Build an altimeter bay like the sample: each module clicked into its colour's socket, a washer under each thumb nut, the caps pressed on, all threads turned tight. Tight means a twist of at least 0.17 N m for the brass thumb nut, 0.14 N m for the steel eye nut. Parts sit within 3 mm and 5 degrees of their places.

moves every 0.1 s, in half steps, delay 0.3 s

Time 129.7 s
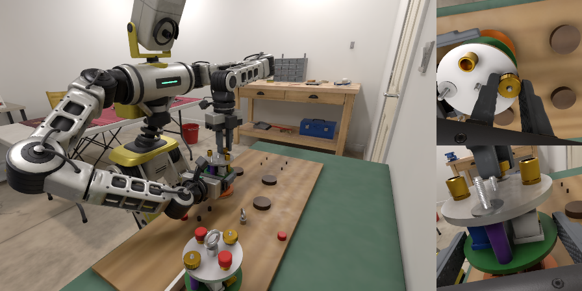C521 R500585412546509588589500453094e413546346 L504571418500600500587500550024e543509478

L500500500500568500500
L500500500500526500500
Le500494500
hold
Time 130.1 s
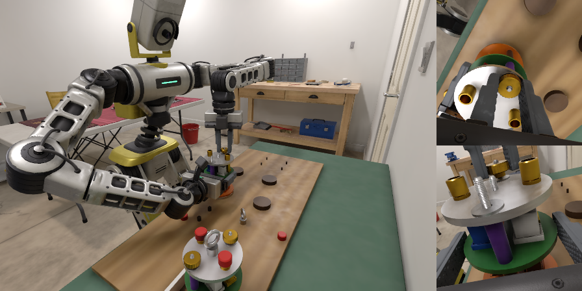C521 R500585412546509588589500453094e413546346 L504571418500600500596500471024e543512478

hold
L500500500500454500510
L500500500500406500500
L500500500500386500500
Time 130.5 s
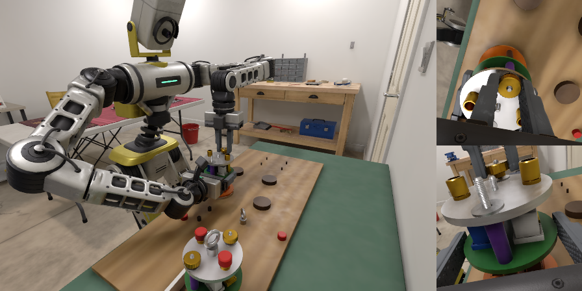C521 R500585412546509588588500453094e414545346 L504571418500600500592500460024e543511478

L500500500500386500500e497488499
L500500500500386500500
L500500500500386500500
L500500500500386500500
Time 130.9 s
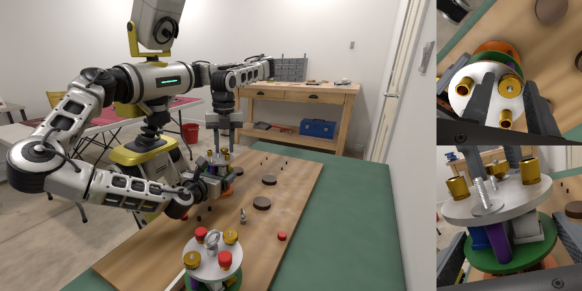C521 R500585412546509588588500453094e414545346 L504571418500600500599500513034e543511478

L500500500500386500500
L500500500500386500500e498486501
L500500500498386501500
L500500500500386500500
